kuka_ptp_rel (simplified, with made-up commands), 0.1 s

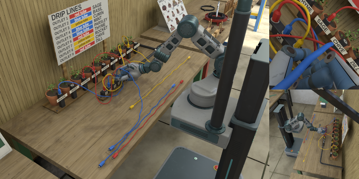R joints 104 -117 46 109 -6 -38 88, 596 -4 70, 85 27 -45, 27 -96 -6, 4, tips 0 -21 158, -17 0 123, 0 1 148, 23 0 94. Torso joints 545. Base. Camera -217 1057 916, 45 -68 -58, -84 -54 -1

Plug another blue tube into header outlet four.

PTP_REL {A1 -0.02, A2 0.08, A3 0.17, A4 -0.02, A5 -0.07, A6 -0.14, A7 -0.08}
GRIP(0.0)
